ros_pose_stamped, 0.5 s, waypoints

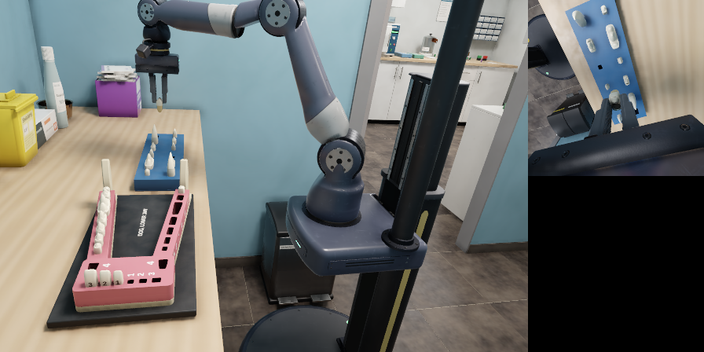R 521 -255 197, 0 -1 -100, 100 -5 0, 16. Base. Camera 457 803 453, -22 -88 -42, -98 20 8
pose: {position: {x: 0.5212, y: -0.2551, z: 0.1971}, orientation: {x: 0.725, y: 0.688, z: -0.005, w: 0.003}}
gripper: {position: 0.0165}
base: {forward: 0.0000, left: 0.0000, turn_left: 0.000}

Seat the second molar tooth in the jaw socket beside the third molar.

pose: {position: {x: 0.4898, y: -0.0662, z: 0.2081}, orientation: {x: 0.742, y: 0.670, z: -0.003, w: 0.003}}
gripper: {position: 0.0000}
base: {forward: -0.0001, left: 0.0000, turn_left: 0.000}
